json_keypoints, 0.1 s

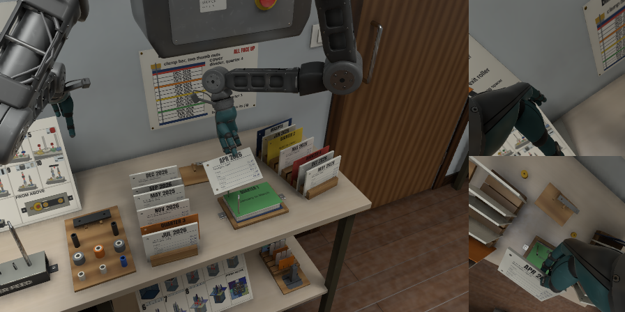R 91 -73 192, -89 -2 -46, 46 -12 -88, 0, tips 14 38 124, 24 54 125, 5 53 125, -10 43 56. L 284 347 295, 0 0 -100, -100 0 0, 96, tips 15 12 123, 21 -106 124, 4 -106 125, -13 -107 122. Base. Camera -777 295 915, 73 -31 -61, -39 -92 0
{"right": {"points": [198.2, -70.6, 247.3, 86.8, -71.8, 201.4, 96.2, -74.2, 183.4], "thumb": [14.5, 38.4, 124.2], "index": [24.3, 54.2, 125.1], "middle": [4.6, 53.5, 125.1], "ring": [-10.0, 43.1, 56.0]}, "left": {"points": [283.8, 347.4, 415.2, 225.8, 347.4, 295.2, 341.8, 347.4, 295.2], "thumb": [15.1, 12.0, 123.1], "index": [21.1, -105.7, 124.2], "middle": [4.0, -106.2, 125.3], "ring": [-12.5, -106.9, 121.5]}, "base": [0.0, 0.0, 0.000]}

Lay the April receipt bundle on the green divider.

{"right": {"points": [208.4, -96.2, 211.4, 90.6, -97.3, 186.4, 96.4, -99.9, 167.4], "thumb": [15.6, 60.8, 115.1], "index": [20.7, 43.6, 120.6], "middle": [4.9, 42.6, 119.6], "ring": [-10.0, 43.2, 56.0]}, "left": {"points": [283.6, 347.3, 415.4, 225.6, 347.4, 295.4, 341.6, 347.4, 295.4]}, "base": [0.0, 0.1, 0.000]}
